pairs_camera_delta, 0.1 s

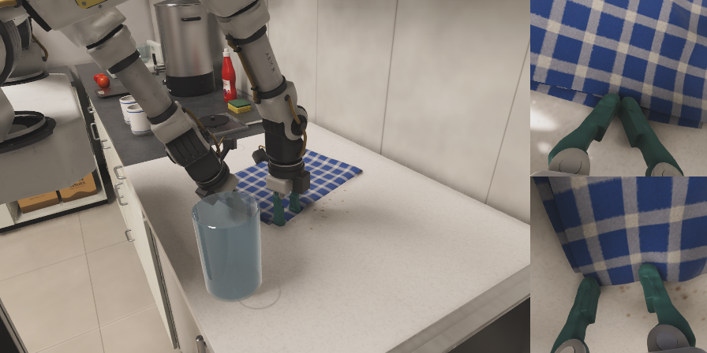R 44 71 747, 5 88 47, 60 -40 70, 40. L -65 55 791, 38 58 72, 74 28 -61, 0. Camera 430, -5 -88 -47

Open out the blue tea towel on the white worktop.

R: position x=+4 y=+3 z=-2 rotation rx=+0.0 ry=-0.6 rz=-0.2 | L: position x=+0 y=+1 z=+1 rotation rx=+0.0 ry=-0.1 rz=+0.1
